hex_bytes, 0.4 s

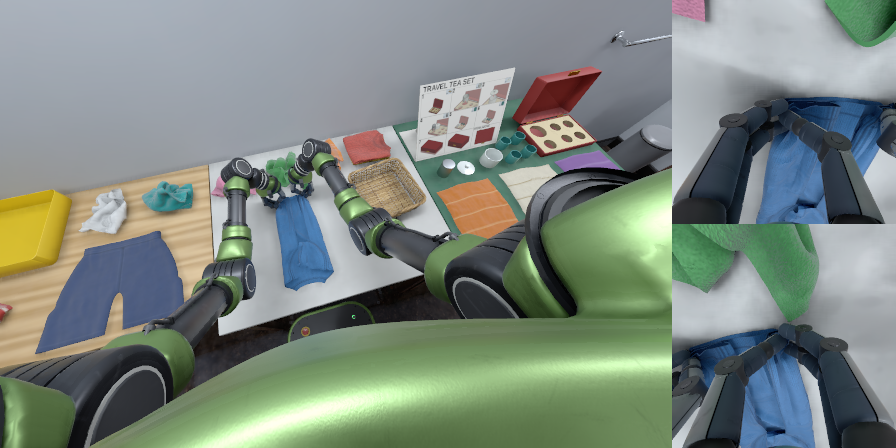R -133 801 530, 0 100 0, 98 0 22, 0, tips 0 -6 144, 12 3 146, -12 5 147. L -244 801 481, 0 100 0, 95 0 32, 0, tips 0 3 143, 12 -4 147, -12 0 145. Base. Camera 1602, 0 90 44, 100 0 0

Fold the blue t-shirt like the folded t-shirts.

7A48176D37F5837800FFF8008008008008008008008008007BD8076D180883B800FFF800800800800800800800800800800800800
